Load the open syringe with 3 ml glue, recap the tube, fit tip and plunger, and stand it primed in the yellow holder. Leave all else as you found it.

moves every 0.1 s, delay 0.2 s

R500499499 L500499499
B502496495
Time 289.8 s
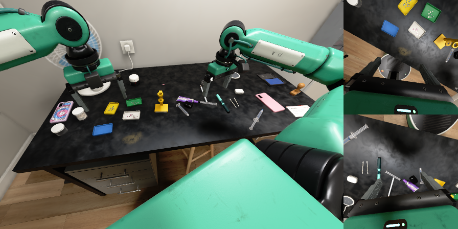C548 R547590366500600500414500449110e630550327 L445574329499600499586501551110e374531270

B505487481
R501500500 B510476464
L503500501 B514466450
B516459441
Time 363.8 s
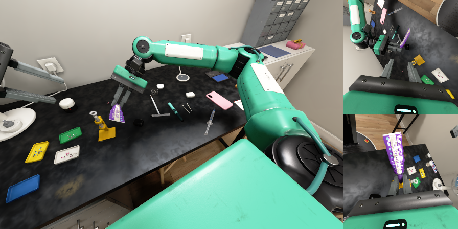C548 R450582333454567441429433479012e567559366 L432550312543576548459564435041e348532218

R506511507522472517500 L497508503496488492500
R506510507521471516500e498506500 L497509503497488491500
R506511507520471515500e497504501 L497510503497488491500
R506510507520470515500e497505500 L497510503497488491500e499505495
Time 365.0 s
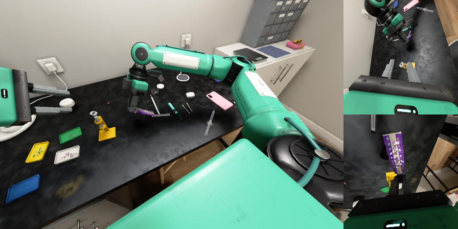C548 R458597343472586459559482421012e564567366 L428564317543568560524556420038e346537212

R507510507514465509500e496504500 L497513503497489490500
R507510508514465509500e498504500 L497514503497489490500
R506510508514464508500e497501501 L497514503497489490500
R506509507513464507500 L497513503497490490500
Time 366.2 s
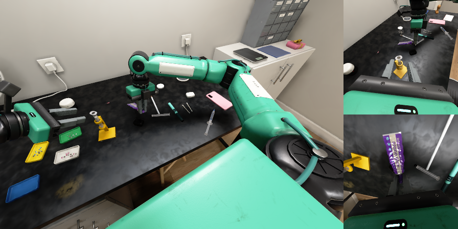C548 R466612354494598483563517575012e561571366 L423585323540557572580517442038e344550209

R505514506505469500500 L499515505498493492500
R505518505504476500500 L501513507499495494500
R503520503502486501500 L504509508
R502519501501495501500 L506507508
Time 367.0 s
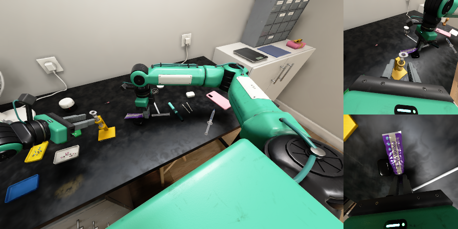C548 R468623358500600491509509599012e561573366 L423594328540553575588501453038e344557214

L501499499
hold
hold
hold
L501499500
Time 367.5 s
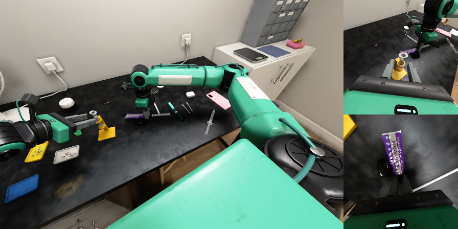C548 R469624358500600491509509599012e561573366 L424594329540553575588501453038e344558215

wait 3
R500500499500499500510
R500500499500499500508
hold
hold
R501495500
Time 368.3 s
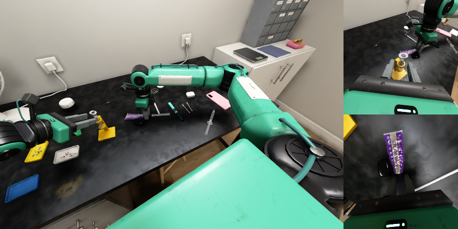C548 R468624358500600491509509599020e561573366 L424594329540553575588501453038e344558215

R501489500
R498481500500504499500
R493473502501509499500
R486472505501517499500
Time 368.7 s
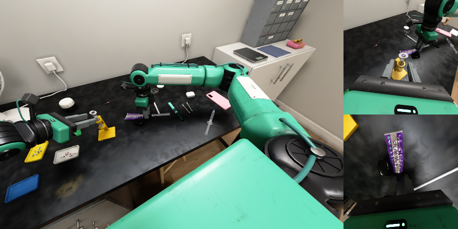C548 R469622358500600491509509599020e561573366 L424594329540553575588501453038e344558215

R477477509501527498500
R472484511501534497500e470488502
R469487512501537497500e467491500
R469490512502538497500e467493499
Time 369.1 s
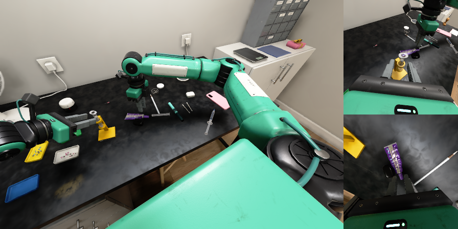C548 R460610362500600492541507591020e551566367 L424594329540553575588501453038e344558215

R469493512502539497500
R469494513502538498500
R468494513502538498500
R469497512502538498497
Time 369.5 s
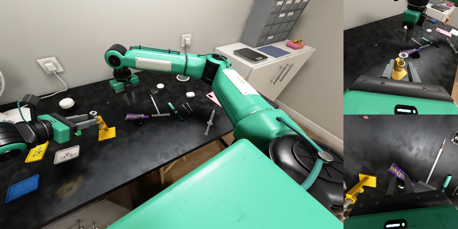C548 R448607367501600494581503559020e540564367 L424595329540553575588501453038e344558215

R470499512502537499500
R470501512502538499500
R470503512502538499500e466498489
R469505512502538499500e465497487
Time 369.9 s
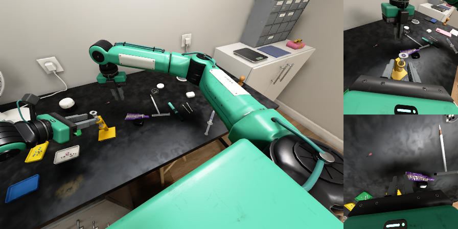C548 R434606373501600496600500505017e525563364 L424594329540553575588501453038e344558215

R469507513502538500500e464497486
R469509513502538500500 L501500499499500500500
R470510512501537500500
R474514510501532500500
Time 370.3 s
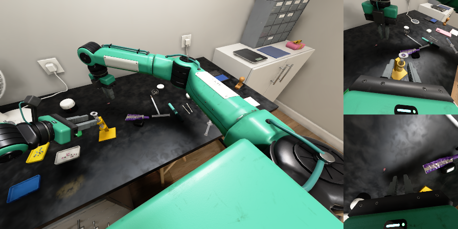C548 R420609378501600498585499448017e510562359 L424595329540553575588501453038e344558215

R482521507502524500500 L502499500
R490521505501514500500
R497517502501506501500
R500509500501501501500
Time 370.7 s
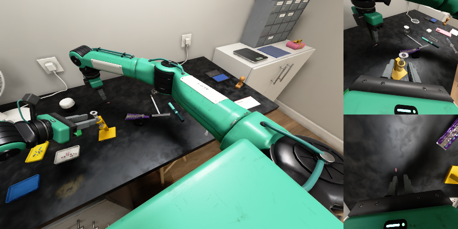C548 R409616383501600499552499415017e496564351 L424595329540554574588500453038e345558215

R502504500
hold
hold
hold
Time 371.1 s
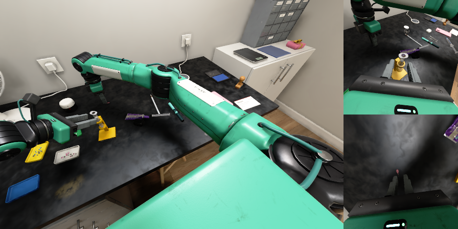C548 R407621384500600500548500412017e494567349 L424594329540554574588500453038e344558215

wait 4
R501500500 L503500501
R501502502 L504501502
R502506503500501500500 L506502505
R502508503 L507503507
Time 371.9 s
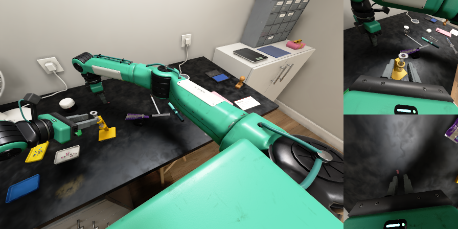C548 R407622384500600500548500412017e494567349 L425595329540554574588500453038e345558216

R502509503 L507504508
R501508501 L506503507
R501505499 L505503505
R501503499 L504502503
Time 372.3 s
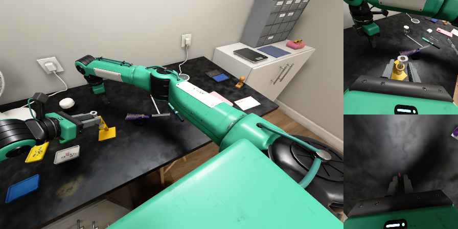C548 R407626386500600500547500412017e493569348 L427597333540554574588500453038e345560221

hold
hold
R502499499500500500493 L501499500500500500493
hold
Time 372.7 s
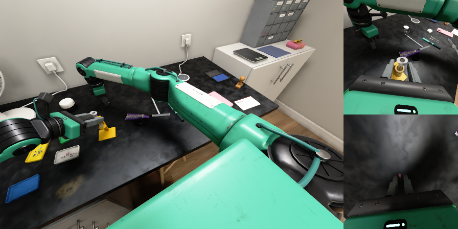C548 R407627386500600500547500412017e493569348 L428598333540554574588500453038e346560222

R502499499500500500497 L501499500500500500493
hold
R501499500500500501497 L502499499500500500493
hold
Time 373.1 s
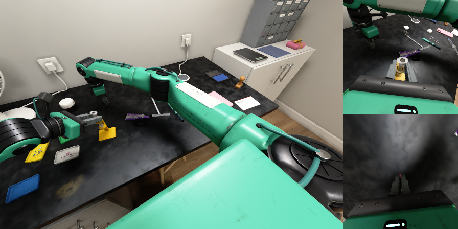C548 R407627385500600500547500412005e493569348 L427597334540554574588500453023e346560222

R502499499 L501499500500500500494
R502499499500500500504
L501500500500499501495
hold
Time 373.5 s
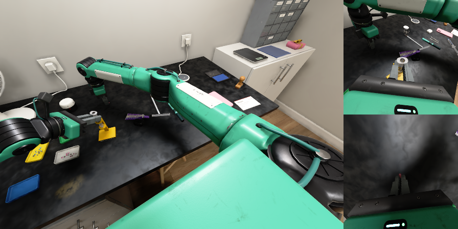C548 R407627386500600500547500412005e493570348 L428597334540554574588500453013e345560222

L501500500500500500500
hold
hold
R501492499 L501497500e501495503
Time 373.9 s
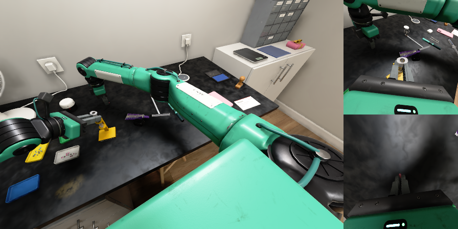C548 R407627386500600500547500412005e493570348 L428597334540554574588500453013e345561222

R502484499499501500500 L501493500
R504474498499504502500e504488505 L502487500
R505467496498509504500e513487509 L502484500
R510466492496518507500e525491517 L502482499
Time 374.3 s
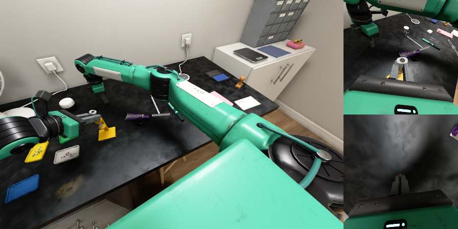C548 R408623385500600499546499411005e493568348 L428596334540554574588500453013e346559222

R514472488493526510500 L502481499
R517474487490530512500 L502481500
R518474486487532513500 L502481500
R518475485485534512500 L502481500
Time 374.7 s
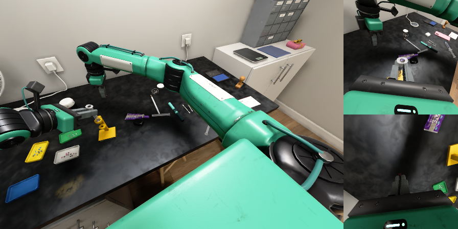C548 R412609382486599495517497401005e506565356 L428588334539554574588500453013e346555222

R518476485483533511500 L503479501500498500500
R518477485481532510500e539514508 L506475503499494500500
R517477486479531510500e537513506 L511471506499491501500
R518477486477530509500e536514504 L515469508498488501500
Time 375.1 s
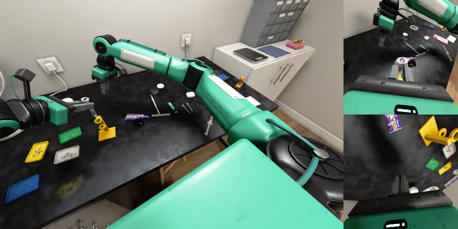C548 R419599375464592486470474408005e525570363 L428580334538554575590500455013e346550223

R518478486476528508500 L516469508498486500500
R518477486475527508500 L516468508498486500500e515473531
R518478486473526507500 L516469508498485501500
R518478486472524506500 L516471508499485501500
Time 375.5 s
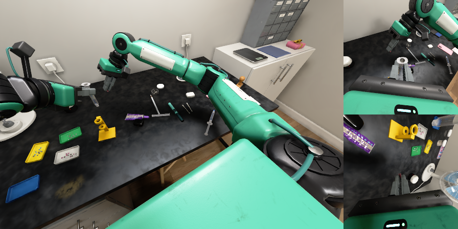C548 R426589369443579478441442444005e541576365 L434567337522557579596499473013e349542233

R517479486471523506500 L515473508499486500500
R517480486470521505500 L514474507499486500500
R517480485468519505500 L515475507500485501500
R518480485467518505500 L516476507501485501500e528472526
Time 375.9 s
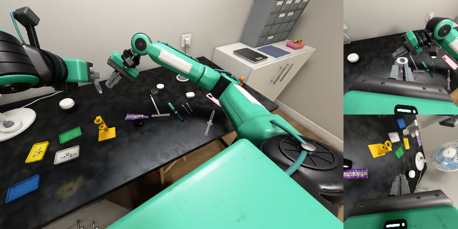C548 R435579362425559471437422505005e559585363 L441553342502559581600500498013e360527249

R518480486466516504500 L515477507501485500500e530472523
R518480486465514504500 L514478507501485500500
R518482486465512504500e527510490 L514480507502486501500
R519482486464510503500 L515481507502486501500
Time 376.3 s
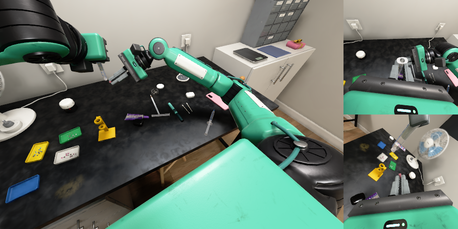C548 R442571356413537466450435558005e572591359 L447543346482558580598501521013e373514260

R519482486464508503500 L514482506502486500500
R518484487464506503500 L513486505502487500500
R516485488466503503500 L510491503503489501500
R512488490475502502500 L505498502502494501500
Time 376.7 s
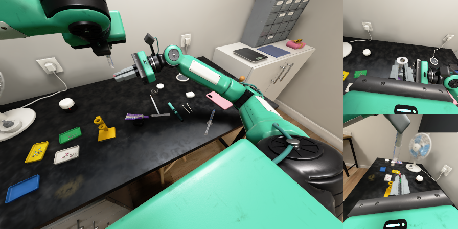C548 R450564351408516465462470587005e581593356 L452536349467556576592500539013e384507267

R507493493484501501500 L501504500501497500500
R502496495492500501500 L499506499
L500504499
R500499499
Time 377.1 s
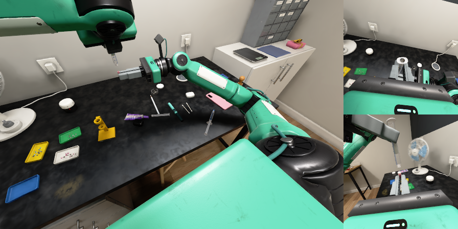C548 R454560348406501465465500594005e588597351 L455536350460554574588500547013e392505271

L500500498
hold
hold
hold
hold
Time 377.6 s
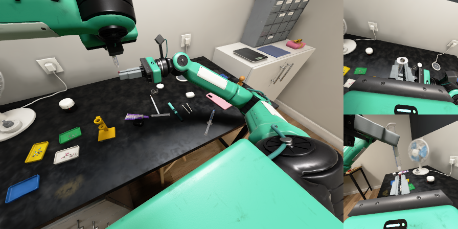C548 R454560348406500465465500594005e589597351 L455537350460554574588500547013e392505271

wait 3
R499499497 L498499498
hold
L499499498
hold
L500499498
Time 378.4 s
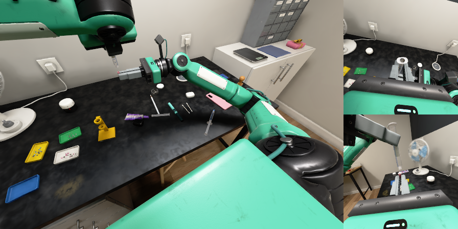C548 R454560348407500465465500594005e589597351 L454537350460554574588500547013e391506271

hold
L500500497
L500501497
L500503496
L500504496
L500503497501500500500
L500502498e500499500
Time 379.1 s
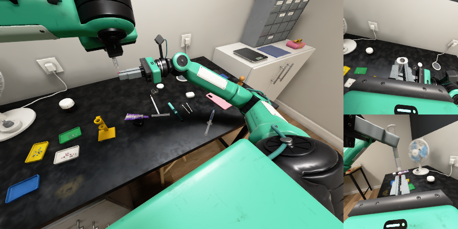C548 R454560348406500465465500594005e589597351 L455538349460554574588500547013e391506271

hold
hold
hold
R499499499
